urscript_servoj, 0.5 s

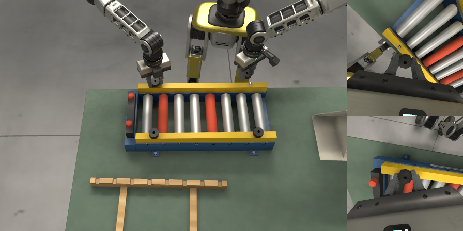R joints 100 55 -107 114 -88 80 -156, 403 -225 119, 0 0 -100, -55 84 0, 32. L joints 130 27 -129 122 -66 59 123, 343 106 165, 0 0 -100, 73 -69 0, 32. Torso joints 417. Base. Camera 1223 9 1204, -53 -11 -84, -18 98 -1
servoj([1.7424, 0.9578, -1.8603, 1.9813, -1.5372, 1.3934, -2.7147]) # right
rq_move(180) # right
servoj([2.2717, 0.4737, -2.2488, 2.1373, -1.1490, 1.0260, 2.1441]) # left
rq_move(180) # left
set_torso([0.417])
set_base([0.000, 0.000, 0.0000])

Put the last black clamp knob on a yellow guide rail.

servoj([1.7380, 0.9574, -1.8636, 1.9812, -1.5425, 1.3880, -2.7135]) # right
rq_move(255) # right
servoj([2.2403, 0.4605, -2.2916, 2.2118, -1.2460, 0.9515, 2.5215]) # left
rq_move(255) # left
set_base([0.000, 0.000, -0.0001])
